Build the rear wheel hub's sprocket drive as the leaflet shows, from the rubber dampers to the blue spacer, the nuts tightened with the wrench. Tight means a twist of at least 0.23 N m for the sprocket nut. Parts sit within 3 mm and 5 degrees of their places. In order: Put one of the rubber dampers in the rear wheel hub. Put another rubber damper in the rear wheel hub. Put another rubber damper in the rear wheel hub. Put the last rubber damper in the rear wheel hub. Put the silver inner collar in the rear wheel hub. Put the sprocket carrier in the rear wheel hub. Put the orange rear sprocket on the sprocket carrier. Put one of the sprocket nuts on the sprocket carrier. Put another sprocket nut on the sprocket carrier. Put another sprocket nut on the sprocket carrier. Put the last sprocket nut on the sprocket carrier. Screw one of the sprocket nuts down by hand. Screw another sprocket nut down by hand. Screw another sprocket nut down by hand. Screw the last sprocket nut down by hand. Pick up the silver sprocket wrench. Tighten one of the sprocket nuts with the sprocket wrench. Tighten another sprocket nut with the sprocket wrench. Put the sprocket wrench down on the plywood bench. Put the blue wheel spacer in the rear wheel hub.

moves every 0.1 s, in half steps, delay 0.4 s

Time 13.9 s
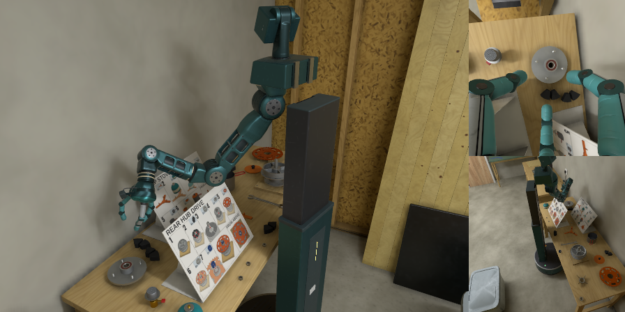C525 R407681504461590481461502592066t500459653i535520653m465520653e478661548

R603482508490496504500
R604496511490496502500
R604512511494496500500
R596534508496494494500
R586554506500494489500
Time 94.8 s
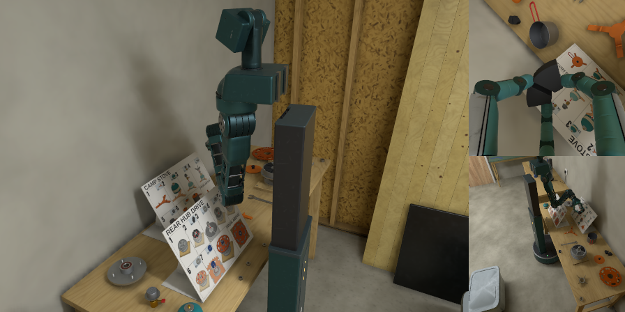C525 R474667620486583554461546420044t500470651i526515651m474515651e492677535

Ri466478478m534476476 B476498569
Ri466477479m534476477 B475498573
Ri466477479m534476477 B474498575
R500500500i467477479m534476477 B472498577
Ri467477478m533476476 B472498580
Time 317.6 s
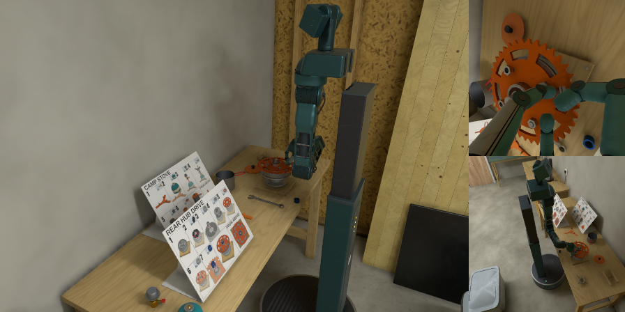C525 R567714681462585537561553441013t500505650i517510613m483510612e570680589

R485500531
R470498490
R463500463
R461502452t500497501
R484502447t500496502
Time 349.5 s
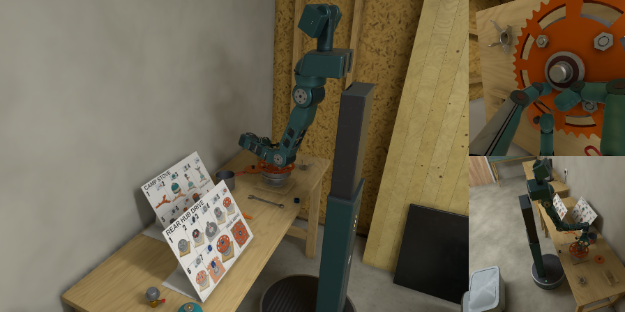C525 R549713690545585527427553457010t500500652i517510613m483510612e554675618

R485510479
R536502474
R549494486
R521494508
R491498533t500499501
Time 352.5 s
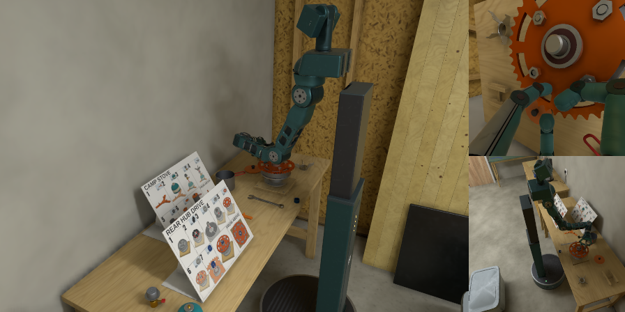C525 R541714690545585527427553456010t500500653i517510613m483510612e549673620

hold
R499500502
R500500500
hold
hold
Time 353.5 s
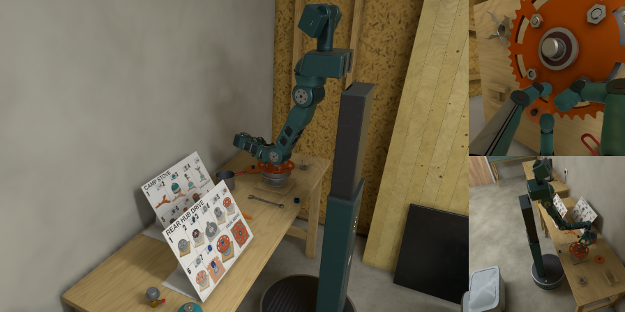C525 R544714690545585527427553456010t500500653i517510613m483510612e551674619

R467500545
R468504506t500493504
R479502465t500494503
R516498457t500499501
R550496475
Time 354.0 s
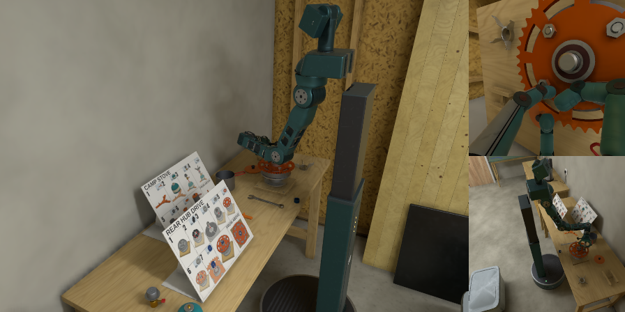C525 R545714695545585527427553456012t500504651i517510613m483510612e550672623

R534498505t500501499
R499502532t500501499
R477504545
R462502549
R451502526t500496503
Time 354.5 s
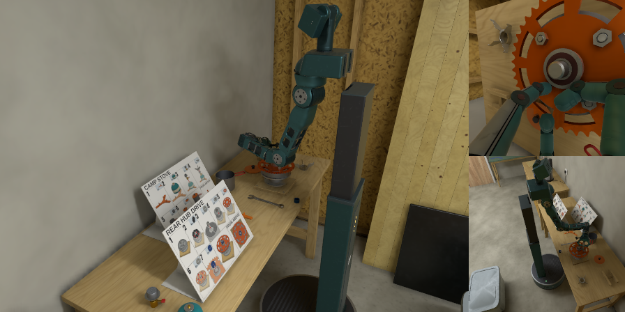C525 R549714689545585527427553457010t500499653i517510613m483510612e554675618

R469508482t500494504
R512506467t500499501
R550498475
R541498498t500501499
R506498526
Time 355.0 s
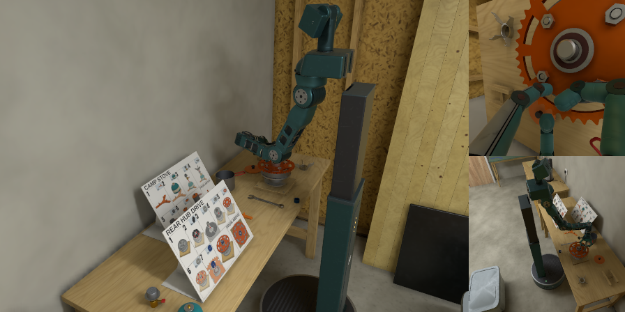C525 R542715692546585527427553456010t500500653i517510613m483510612e549673621

R478502544
R463502547
R463502513
R479502465t500495503
R517498456t500499501
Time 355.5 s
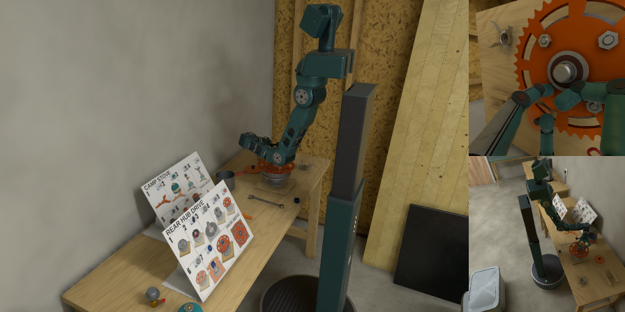C525 R548714692545585526427553456015t500507648i517510613m483510612e552674621

R552498473
R536498504
R499502532
R477504545
R462502549
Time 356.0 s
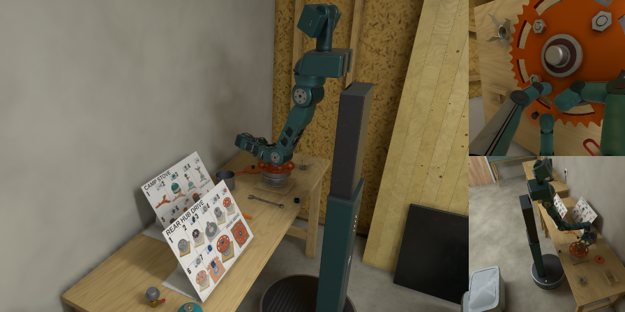C525 R547714689545585527427553457010t500499653i517510613m483510612e553675618

R451502526
R453502503t500495503
R507510480t500498501
R549500481
R542498496
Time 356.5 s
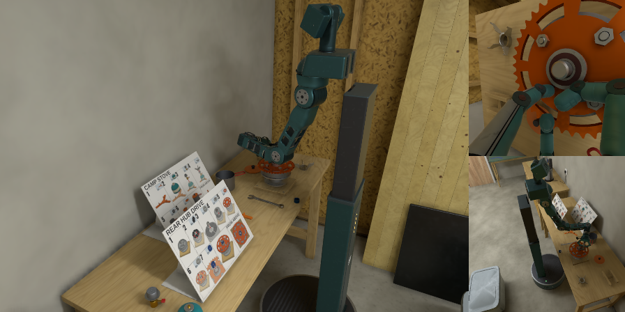C525 R544713692545585528427553457011t500502652i517510613m483510612e549672622

R509500519
R482502541
R469502546t500495503
R467504511
R477502464t500494503
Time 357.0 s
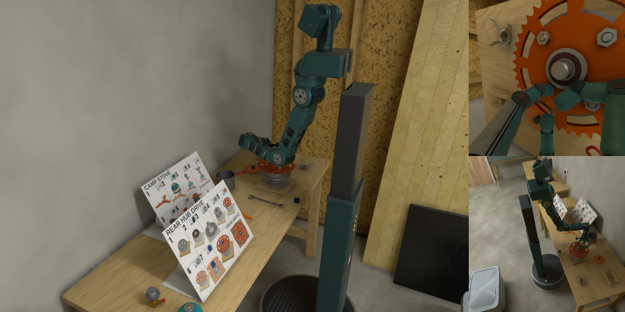C525 R548714690545585527427553457013t500504650i517510613m483510612e553674619

R517498453t500500499
R551498470
R536500504t500502499
R501502533
R477502545
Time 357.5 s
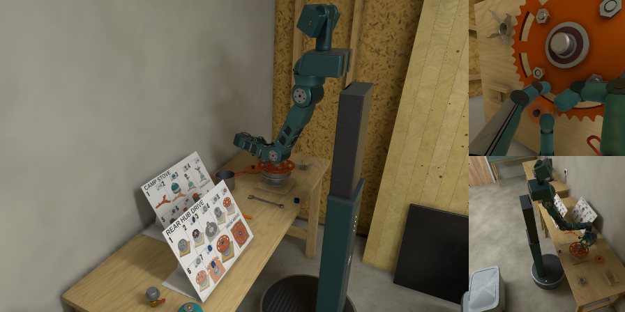C525 R544715690545585527427553456011t500498654i517510613m483510612e551674619

R460502548
R452502525
R468508476t500495503
R484502468t500499501
R498498476
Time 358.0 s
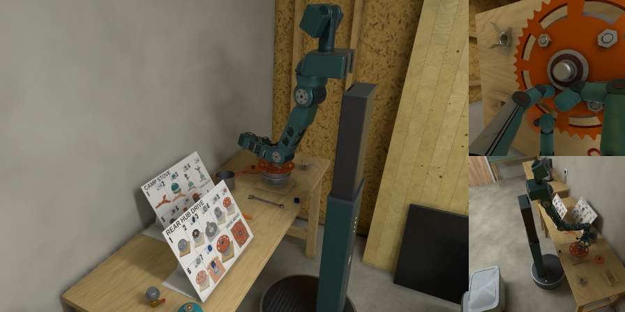C525 R546714693545585527427553457012t500503651i517510613m483510612e550672623

Rt500503498
hold
R498502506
hold
R517500500
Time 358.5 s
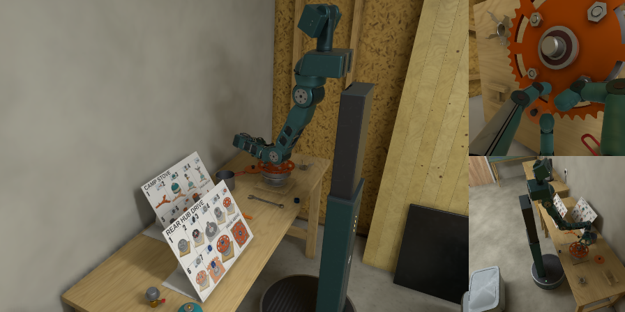C525 R541714689545585527427553457010t500500653i517510613m483510612e549673620

R549498494
R549498504t500499501
R518498523
R487500538
R471500550
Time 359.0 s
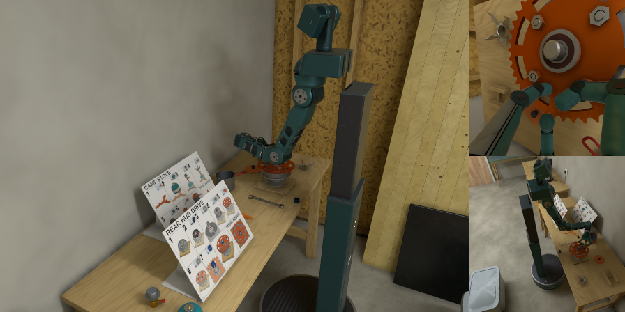C525 R546714689545585527427553456010t500501652i517510613m483510612e552675618

R465500534t500493504
R471504482498500499500t500492504
R496500455t500498501
R538498461
R544498490
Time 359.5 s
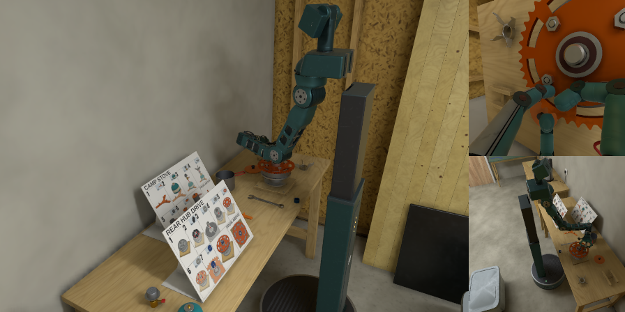C525 R544714696546585527427553456011t500501652i517510613m483510612e549672624

R516500522t500501500
R487502542
R470502552t500496502
R469506529t500494504
R473504480t500494503
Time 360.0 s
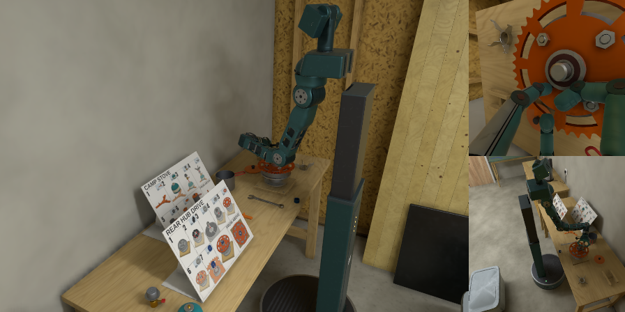C525 R549714690546585526427553456012t500503651i517510613m483510612e553674619

R497498453t500498501
R538498461
R544498490t500501499
R515500523
R488502541
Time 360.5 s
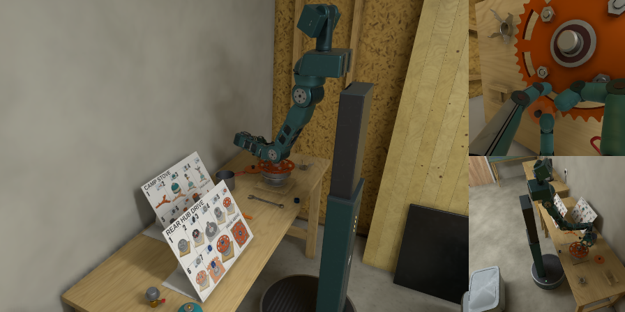C525 R543715692546585526427553456011t500499653i517510613m483510612e550673621

R471504550
R470506525
R471504479t500494504
R496498455t500498501
R540498462
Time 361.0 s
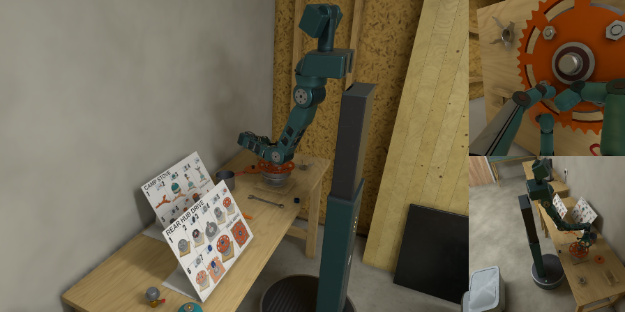C525 R546714695546585527427553456013t500504650i517510613m483510612e550672623

R546498491t500501500
R515500523t500501500
R485502541
R471502550t500496502
R471506526
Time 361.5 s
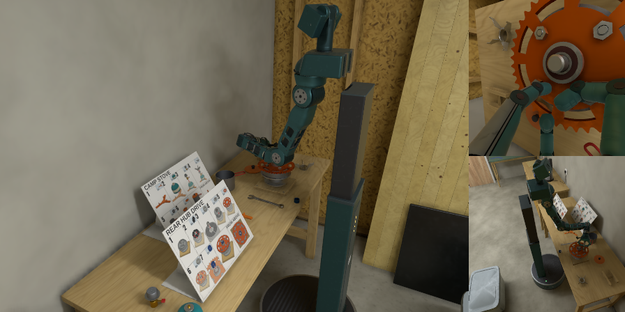C525 R548714689545585527427553456010t500500653i517510613m483510612e554675618

R471504479t500494503
R494498454t500498501
R538498461
R546498491t500501500
R517500525
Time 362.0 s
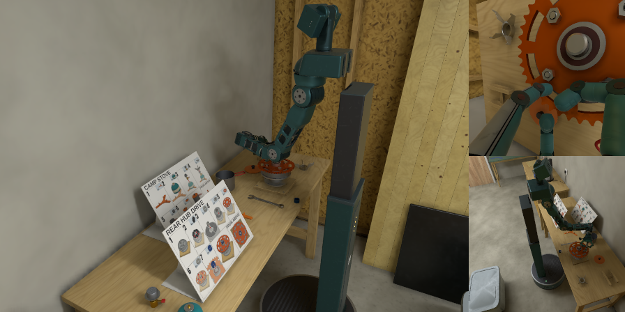C525 R542715694546585526427553456010t500499653i517510613m483510612e548672623

R487502542
R471504550t500496502
R471506526
R472502477t500494503
R495498452t500499501
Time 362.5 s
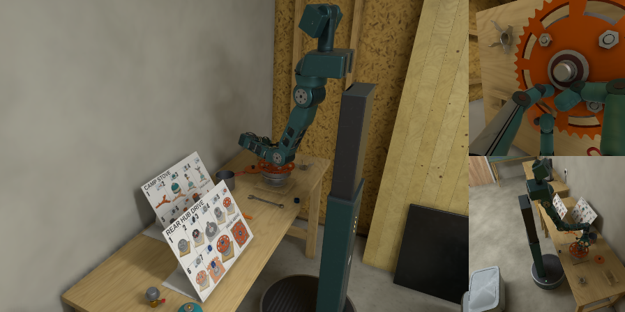C525 R547714692545585527427553456014t500506649i517510613m483510612e552674621

R539498464
R545498493
R516500522
R488502541t500500499
R471504550t500496502
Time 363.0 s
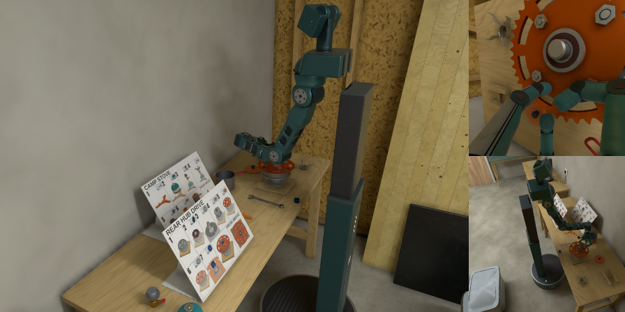C525 R546714690546585527427553456010t500499653i517510613m483510612e552674619

R470506525
R472502477t500495503
R479498457t500499500
R492498470
R497498490
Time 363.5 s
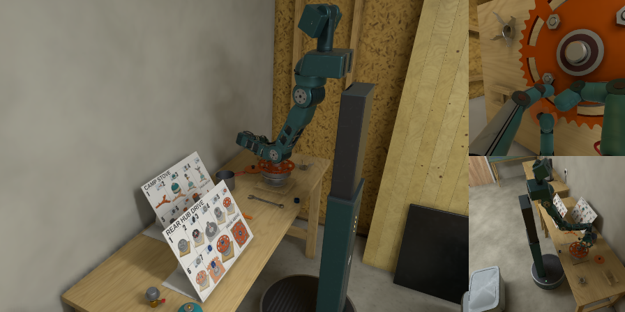C525 R544715696546585526427553456010t500501652i517510613m483510612e549672624

hold
hold
R500484503
R501466498
R501458496502498501500
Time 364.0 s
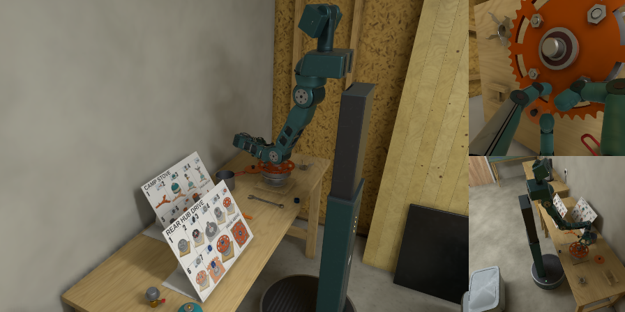C525 R541714690546585527427553456010t500500652i517510613m483510612e549673621

R498464496503498502500
R498478499
hold
hold
hold
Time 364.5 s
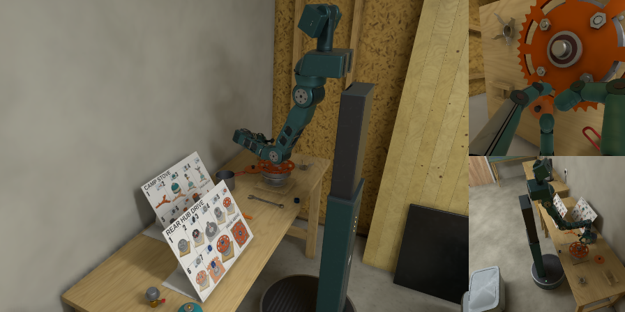C525 R541706690544585528427553456010t500500652i517510613m483510612e549673620

hold
hold
R500500497
R501498496
hold
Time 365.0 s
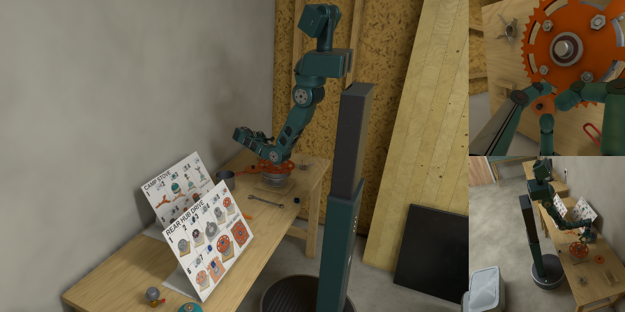C525 R541706690545585528427553456010t500500652i517510613m483510612e549673620

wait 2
Rt500497501i501500503m500500503
Rt500479507i507504519m493504520
R500500500t500450508i527516537m473516537
Rt500431501i548527535m453527535
Rt500440494i544526520m456526520
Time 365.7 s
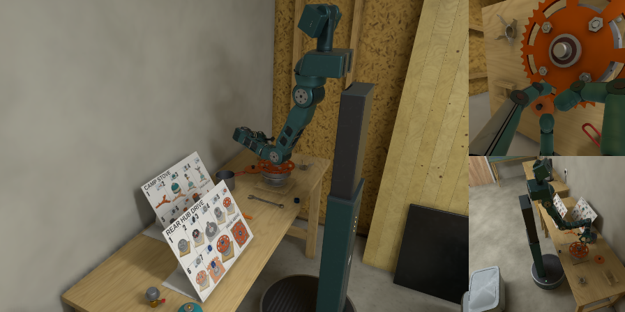C525 R541705689545585528427553456010t500500652i517510613m483510612e549673620

Rt500463491
Rt500484495i514508499m486508499
hold
hold
R497486498504498501500t500506500i495497500m505497500
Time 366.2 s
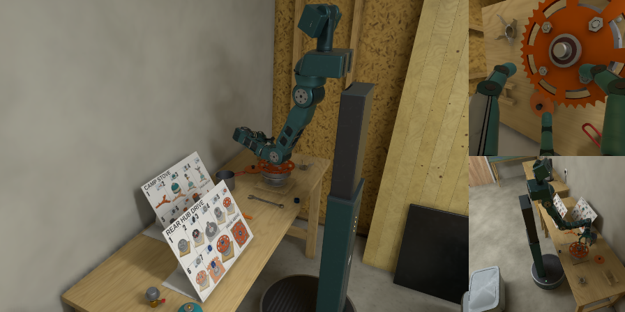C525 R541705689545585528427553456132t500425656i564537654m436537654e549673620

R494472495508494503500t500512500i489494500m510494500
R490468490511492508500t500512499
R487470488516488512500t500509499i492495499m508495499
R482476484518486513500t500506499i491495499m509495499
R480480483519484514500t500505500i491495499m509495499
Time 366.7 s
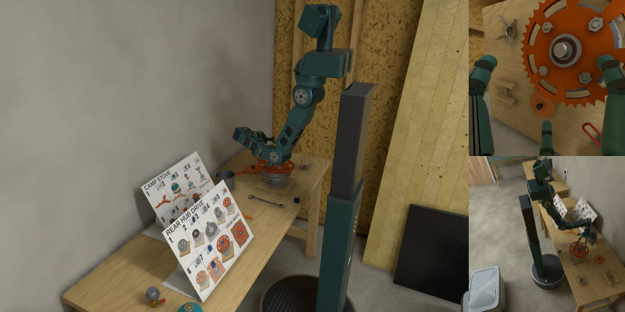C525 R540703689544585530427553456144t500419653i570540653m431540653e550674618

R480484483521484515500t500505500i490494500m510494500
R480488480521484518500t500507500i489494500m511494500
R479492477520484520500t500508500i489494500m511494500
R480496476517482520500t500508500i489494500m511494500
R482506467511482523500t500508500i489494496m511494496
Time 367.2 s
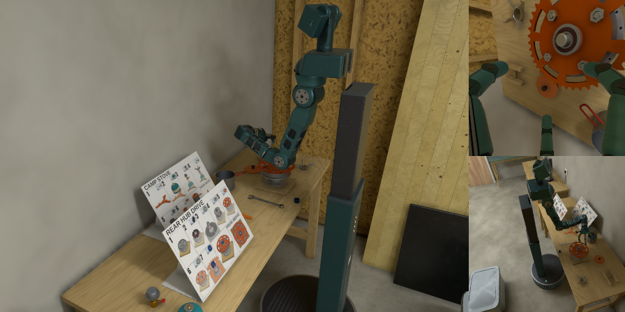C525 R535696686528583549427551455112t500433652i554531652m445532652e556677610

R483514458504482522500t500508500i490494492m510494492
R483522448494478518500t500509500i490494487m510494488
R483528438488476513500t500511499i491495488m507496491
R485530432484476508500t500512493i496498493m504498493
R489528433480476503500t500512489i498499496m503498495
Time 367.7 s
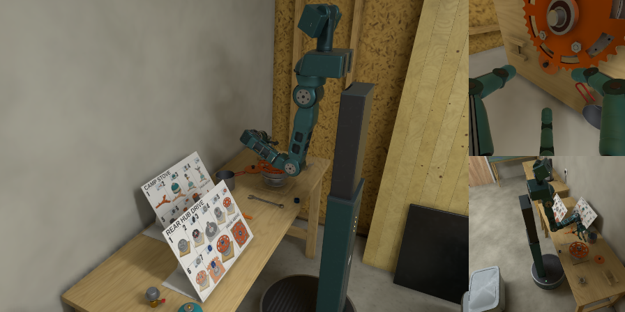C525 R529695679503577563425544451078t500445652i538522650m462522650e568680599

R495528435476478500500t500512486i499500499m502499497
R501526437474482496500t500507496i497498498m503498498
R510524443473486493500t500498501i499500500m501500500
R513524448471490492500t500500499
R517526453471494489500t500501499i499499500m501499500
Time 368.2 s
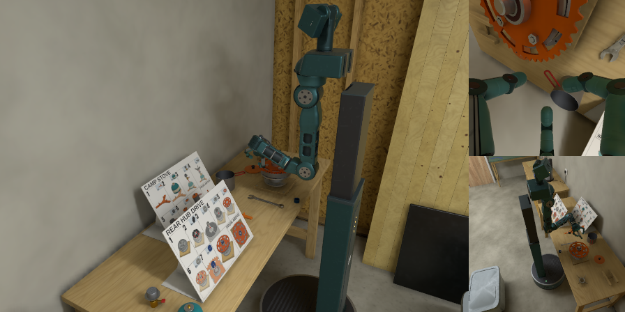C525 R525703661484585551435529430051t500463644i528516637m472516637e580680593

R519530457471496486500t500504498i496498498m504498498
R520538463471498486500t500502497i501500500m499500500
R520546465471498486500
R520562470475500487500
R517574473479500487500
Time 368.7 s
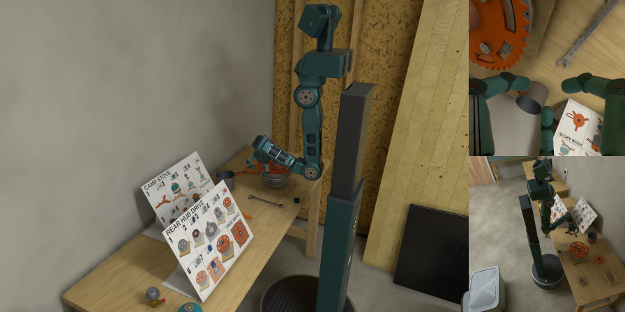C525 R528710645487596526444514418045t500467640i526515636m474515636e583680592

R513576482484500491500
R507566490491500496500
R502550497
R501534498
R500516500
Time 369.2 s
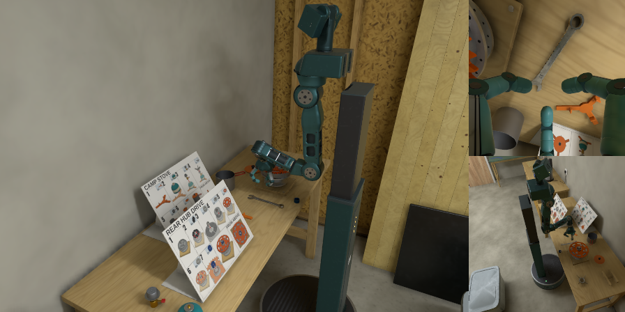C525 R534727636499600502446501416046t500469636i527515636m473516636e583679591

hold
hold
hold
R502512501
R502526501500502500500
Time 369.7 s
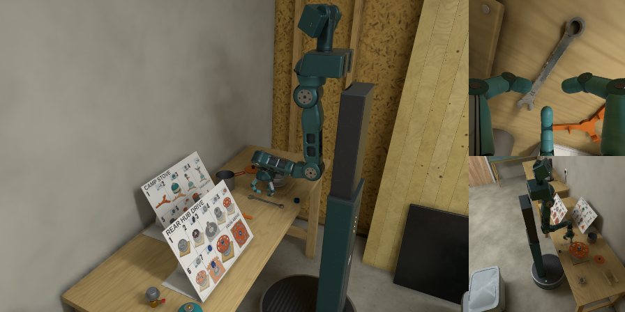C525 R534737635500600500446500416046t500469636i527516636m473516636e584679591

R502536501
R500540500
R500542500
R500540500
R502532501500502500500
R503524500
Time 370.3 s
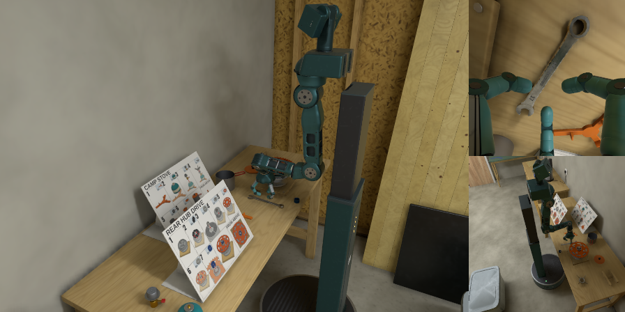C525 R535743635500600500445500417046t500469636i527516636m473516636e583679591

R501512498
hold
R500502500
Rt500501500i498499500m502499500
Rt500503500i496498500m504498500
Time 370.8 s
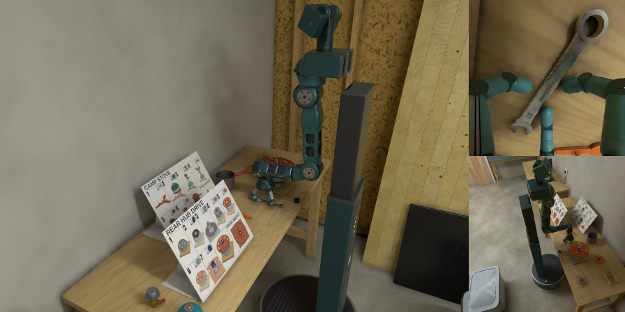C525 R535752635500600500444500417045t500469636i527516636m473516636e582680592

hold
Rt500505501i496498501m504498501
Ri496498501m504498501
Rt500504500i496498500m504498500
Rt500503500i496498500m504498500
Rt500503500i496497500m504497500
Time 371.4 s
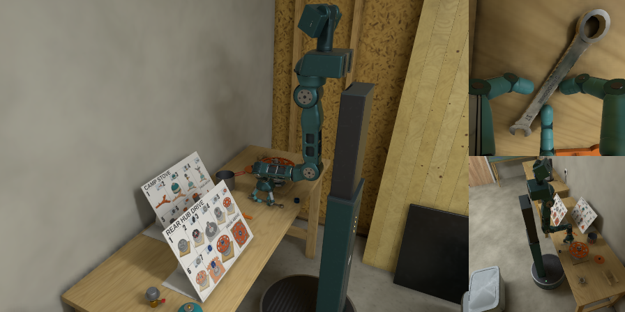C525 R535752635500600500444500417038t500472636i523513636m477513636e582680592

Rt500503500i496498500m504498500
Rt500503500i496498500m504498500
Rt500504500i496498500m504498500
Rt500498500i496498500m504498500
Rt500498500i496497500m504497500
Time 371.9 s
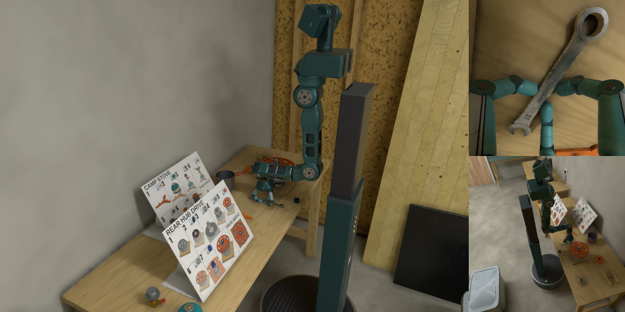C525 R535752635500600500444500417026t500478636i518510636m482510636e582680592

Ri495497500m505497500
Ri496497500m505497500
Ri495497500
Ri495497500m505497500
Ri495497500m505497500
Ri495497500
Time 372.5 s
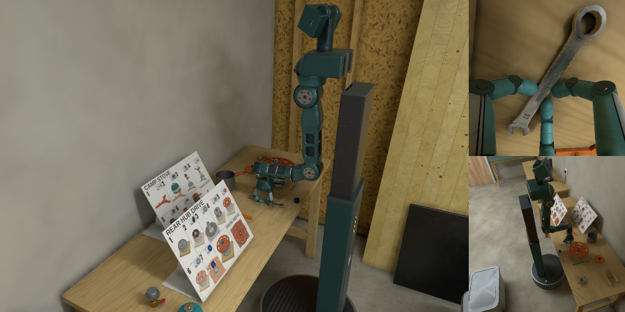C525 R535752635500600500444500417019t500476637i512507637m487507637e582680592

Ri495497499m505497499
Ri495497499m505497499
Rt500505499i497498498m503499498
Rt500507498i495497496m504497496
Rt500509496i494496494m506496494
hold
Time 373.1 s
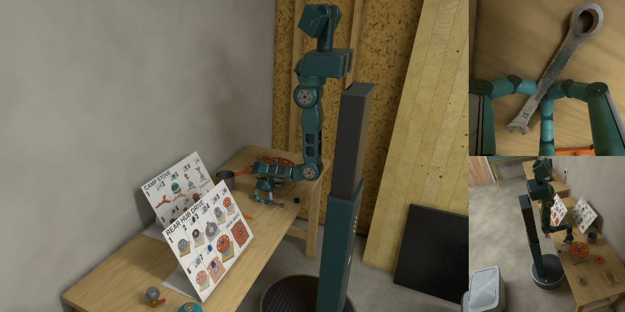C525 R535752635500600500444500417012t500475637i507504637m492505637e582680592

Rt500507497i495497496m505497496
Rt500506498i496497497m504498497
R500504500500500500500
hold
R500502500
R500494500
R500484500
R500478500
R500476500m505497497
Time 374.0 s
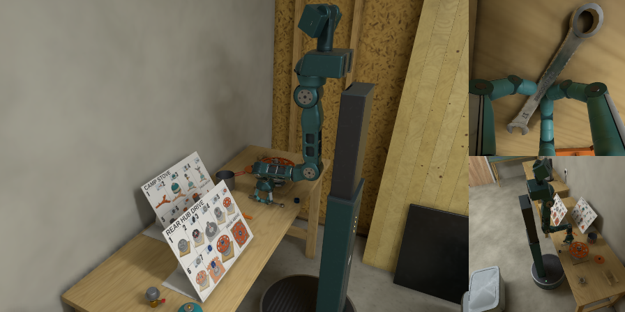C525 R535752635500600500444500417011t500476637i507504636m492505636e582680592

R500476500t500506496i495497496m505497496
R500474500t500507496i494497495m506497495
R500476500
R500480500
R500488500
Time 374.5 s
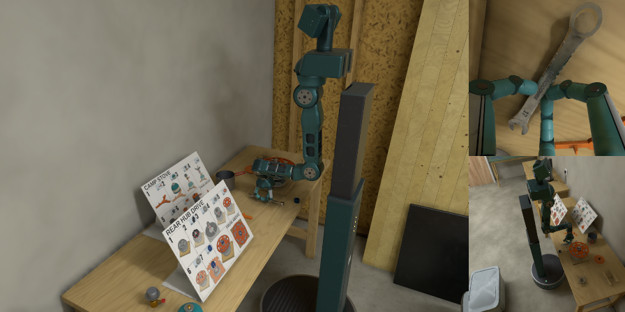C525 R535747635500600500444500417010t500477638i507504636m492505636e583680591

hold
hold
hold
hold
R499500502
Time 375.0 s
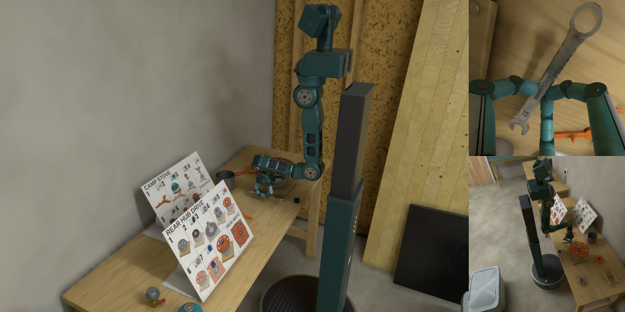C525 R535742635500600500444500417010t500477638i507504636m492505636e584679591

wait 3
R489482502503496502500
R476462502506492505500
R454450501510486510500
R434442499513480517500
R421440492513476519500
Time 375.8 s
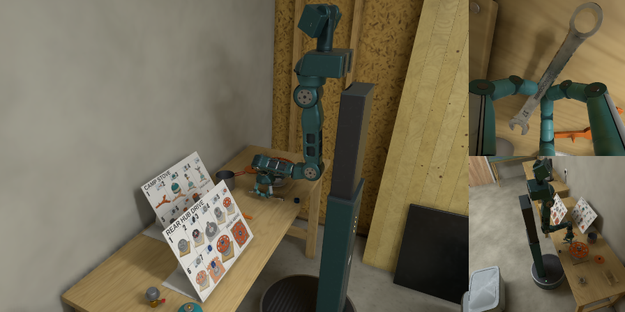C525 R534741636499600501445500416010t500477638i507504636m492505636e583679591

R416440486515474521500
R415440478515472521500
R419440468512470521500
R423438459511470523500
R428436453509472521500
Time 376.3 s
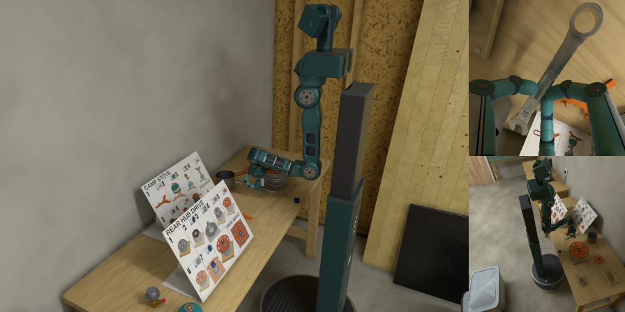C525 R515725635484598511462504408010t500477638i507504636m492505636e581680594

R436436446509472519500
R442434440507470518500
R450432436505468516500
R458430432504468515500
R467430426505468514500
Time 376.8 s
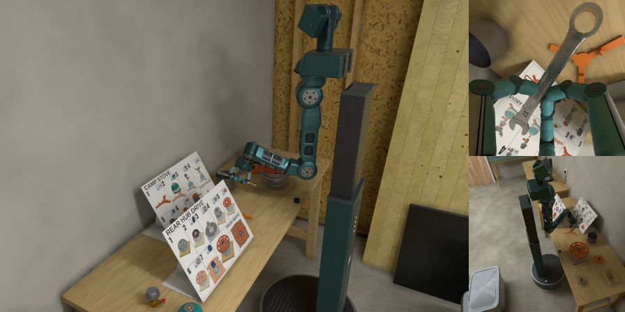C525 R494708623462591514487510401010t500477638i507504636m492505636e575680596

R472432423503468512500
R478436418502468511500
R484440414503468510500
R489448410502466507500
R491456404501466506500
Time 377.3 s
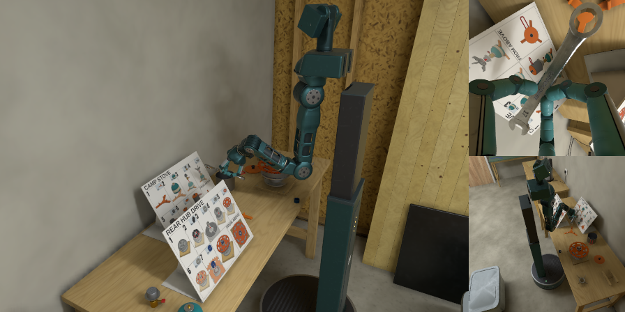C525 R482689603447585505515515402010t500477638i507504636m492505636e569680595

R495468398500466503500
R499480396500464503500
R505492395500466500500
R512500392500466500500
R519508395501468498500
